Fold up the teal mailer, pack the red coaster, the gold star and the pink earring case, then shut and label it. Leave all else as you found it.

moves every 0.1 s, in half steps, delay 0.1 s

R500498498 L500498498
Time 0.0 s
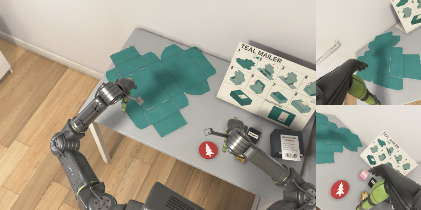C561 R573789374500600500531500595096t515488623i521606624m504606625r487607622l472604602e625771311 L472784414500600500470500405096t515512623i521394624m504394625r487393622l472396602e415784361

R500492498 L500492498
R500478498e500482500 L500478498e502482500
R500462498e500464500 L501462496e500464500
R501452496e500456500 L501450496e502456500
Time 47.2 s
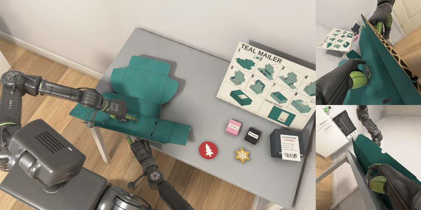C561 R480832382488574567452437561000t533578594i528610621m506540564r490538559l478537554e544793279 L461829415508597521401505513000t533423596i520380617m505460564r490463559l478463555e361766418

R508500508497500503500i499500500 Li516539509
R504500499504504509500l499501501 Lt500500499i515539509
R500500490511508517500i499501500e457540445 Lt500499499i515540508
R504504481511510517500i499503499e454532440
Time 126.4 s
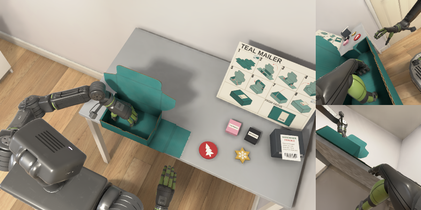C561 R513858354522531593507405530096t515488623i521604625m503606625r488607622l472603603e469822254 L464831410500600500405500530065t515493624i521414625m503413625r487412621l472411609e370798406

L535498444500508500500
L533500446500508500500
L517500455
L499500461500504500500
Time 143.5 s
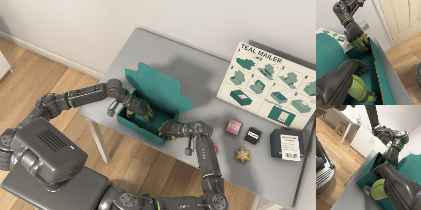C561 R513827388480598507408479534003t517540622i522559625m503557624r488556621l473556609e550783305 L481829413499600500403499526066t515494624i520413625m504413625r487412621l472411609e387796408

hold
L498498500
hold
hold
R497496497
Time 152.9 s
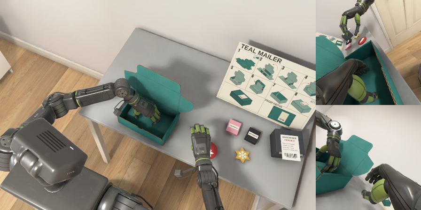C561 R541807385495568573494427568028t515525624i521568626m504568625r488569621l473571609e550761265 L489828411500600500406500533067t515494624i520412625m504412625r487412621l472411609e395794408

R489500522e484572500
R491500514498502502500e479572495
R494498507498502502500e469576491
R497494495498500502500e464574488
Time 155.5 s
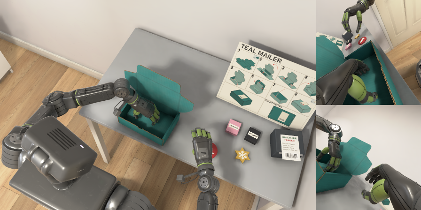C561 R542806380493567574494426567028t515525624i521568626m504568625r488569621l473571609e536797255 L489828411500600500406500533067t515494624i520412625m504412625r487412621l472411609e395795410

R471498500500498500500 L470500495500498500500 B508491497
R472496498e509482496 L468498495 B508491496
R470496497e515474495 L468496497500498500500 B508491496
R469498499500498500500e521466497 L470498497 B508491496
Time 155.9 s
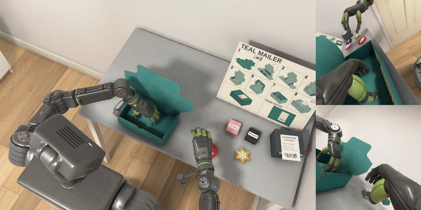C561 R542805380493567574494426567028t515525624i521568626m504568625r488569621l473571609e543793254 L488828411500600500406500533067t515494624i520412625m504412625r487412621l472411609e394796412

R471498500e528456502 L470500495 B508491497
R474498498500498500500e541434507 L472498496500498500500 B508491497
R474498498e544426514 L474498496 B507492497
R476498499e533442516 L476498497 B506493497
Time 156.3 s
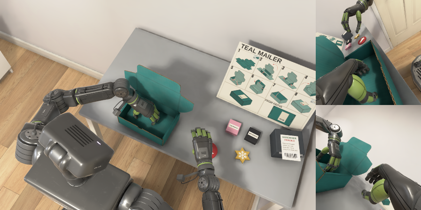C561 R542806380493567574493426567028t515525624i521568626m504568625r488569621l473571609e554782254 L488828411500600500406500533067t515494624i520412625m504412625r487412621l472411609e394797414

R478496499e520466513 L478498497 B505494498
R480496499500498500500e512482509 L480498497 B505495498
R484498498e508488508 L484498498500498500500 B504496498
R488498499 L488498499 B503497499
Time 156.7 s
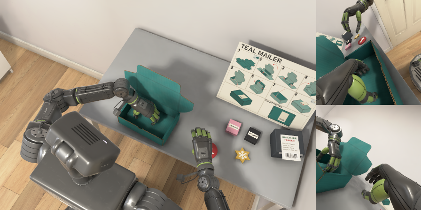C561 R542806380493567574494426567028t515525624i521568626m504568625r488569621l473571609e563773257 L488828411500600500406500534067t515494624i520412625m504412625r487412621l472411609e394797415

R490496500 L492498498 B502497499
L494498499
L496498499
hold
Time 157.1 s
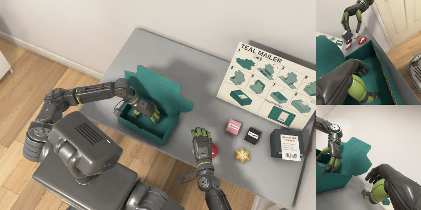C561 R542806380493567574494426567028t515525624i521568626m504568625r488569621l473571609e565771258 L489828411500600500406500533067t515494624i520412625m504412625r487412621l472411609e395797415

hold
hold
hold
L498498500
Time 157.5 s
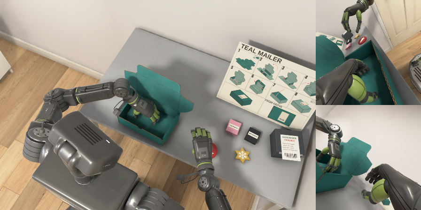C561 R542806380493567574494426567028t515525624i521568626m504568625r488569621l473571609e565771258 L489828411500600500406500533067t515494624i520412625m504412625r487412621l472411609e394797415

Rt515505500i500510501m500505502r500501500
Rt539524492i502534498m500522504r499513502l499505500
Rt550544477i504559484m500555498r497540499l494517498
Rt536558462i505557476m501570483r496556490l490536490
Rt503559455i504540475m501560473r496560474l490542481
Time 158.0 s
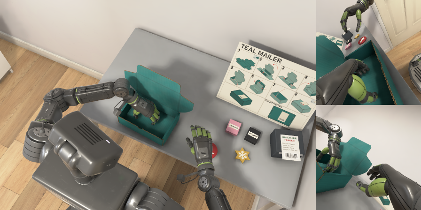C561 R542806380493567574494426567037t553545618i523602624m503593630r487585624l471577609e565771258 L489828411500600500406500533067t515494624i520412625m504412625r487412621l472411609e394797415

Rt492537469i502518485l493533479
Rt489517486i500504496m500508493r499511492l498512491
Rt494504498i500496504m500494506r500499501l500503497
Rt495494509i502490510m500449523r501474517l501492507
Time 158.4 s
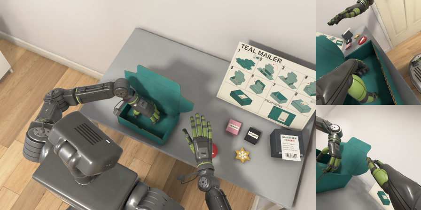C561 R542806380493567574494426567030t561601575i527641600m504652604r483642600l461619589e565771258 L489828411500600500406500533067t515494624i520412625m504412625r487412621l472411609e394797415

Rt490486516i502479516m501403502r505422511l506455515
Rt481480517i502476516m501401455r507401472l514423492
Rt478483512m501441441r505428444l515430461
Rt485490504i500490505r503473448l514466450
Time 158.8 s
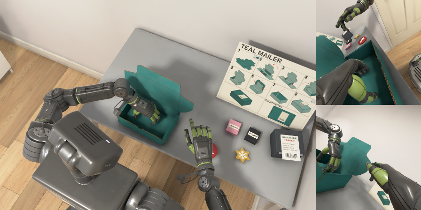C561 R542806380493567574494426567000t549589590i528621616m505555609r488564614l464571604e565771258 L489828411500600500406500533067t515494624i520412625m504412625r487412621l472411609e394797415

Rt492498499i500495502l505495470
Rt499497500m500500494r500500494l501500492
R500498502500498500500t500498501m500501495r500501495l500500498 Lt500505500i501495500m500495500r500495500l500495498
R509496512495492497500 L500498498t500517499i501483500m500483500r500487500l500488495
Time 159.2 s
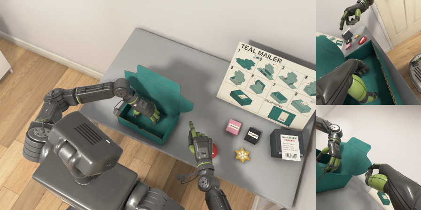C561 R542806380493567574494426567000t533581593i529610621m506539568r490537562l478537556e565771258 L489828411500600500406500533067t515494624i520412625m504412625r487412621l472411609e394797415

R522496521491484494500r500500498 L503498497t500518499i500483499m500483500r500482500l500488495
R529496525487482495500 L505500497m500487500l499490495
R532498524487482495500 L503500497
R527494527489480493500 L503498497
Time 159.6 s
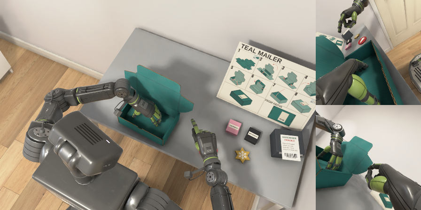C561 R546806384488572568485430570000t533578595i529610621m506540564r490537559l478537555e561784259 L489828411500600500406500533096t515512623i521397625m504395625r487395622l472398604e395797415

R526496529489480495500r500501500 L505498497l500498499
R527496527487480495500 L505498497
R527496525487480495500 L503500497
R527494525489480493500 L503500497500502500500
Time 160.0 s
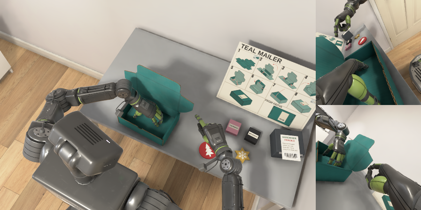C561 R553805390481578559471438573000t533578595i529610621m506540564r490538559l478537555e563791270 L491828410500600500406500533096t515512623i520399626m504393625r487393621l472396603e397797415

R527494527489480493500 L503498495
R527496527487482495500 L503498495
R525496526487482495500 L503500497
R525494526489482493500 L500512498
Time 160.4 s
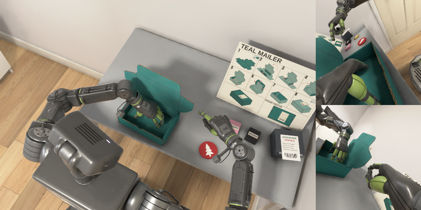C561 R559805395476584548458446573000t533578595i529610621m506540564r490538559l478537555e567792284 L492828410500600500406500534096t515512623i520399626m504393625r487393621l472396602e398797415

R527494527489480493500 L498524500
R527496527487480493500 L498528500
R518496529489482493500 L498526498
R483504539493480496500 L496524499
